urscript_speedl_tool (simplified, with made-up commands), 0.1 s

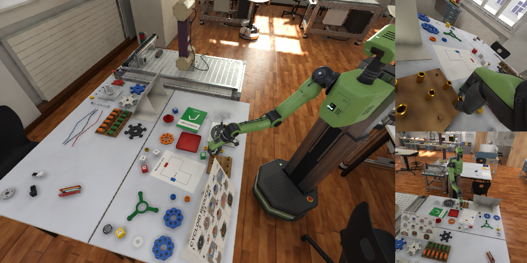R 138 1025 733, 0 100 -1, -97 -1 -24, 5, tips 15 32 125, 16 60 126, 7 44 74, -10 40 66. Base. Camera 1789, 2 74 67, 100 -3 0

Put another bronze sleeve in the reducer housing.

speedl(in_tool([-0.005, 0.002, -0.040, 0.00, 0.00, 0.00]), a=5)
rq_move(255)
set_thumb([0.005, 0.020, -0.007])
set_index([0.005, -0.016, -0.010])
set_middle([0.000, 0.000, 0.000])
set_ring([0.000, 0.000, 0.000])
set_base([0.000, 0.000, 0.00])
